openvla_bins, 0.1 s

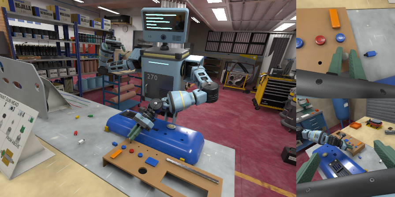R -223 -341 1010, 35 59 -72, -90 2 -43, 110. L -87 196 758, -62 75 -22, -62 -30 73, 15. Base. Camera 479, 8 -94 -33

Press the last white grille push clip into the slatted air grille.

128 128 128 128 128 128 255 126 114 132 128 130 129 0 128 128 128
